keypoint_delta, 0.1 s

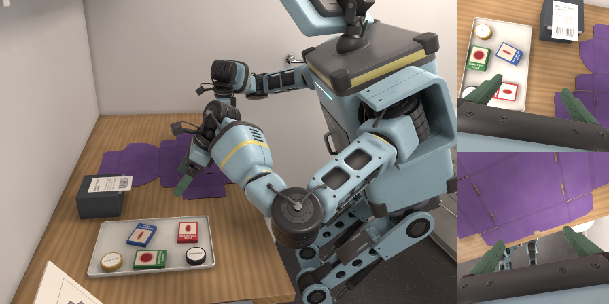R -3 481 1146, 0 100 0, -4 0 100, 110. L -109 476 769, -50 86 -1, -3 -1 100, 110. Base. Camera 1409, 2 45 89, 100 -4 0

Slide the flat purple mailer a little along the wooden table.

R500500499500500500500500500 L500500499500500500500501500 B508471475
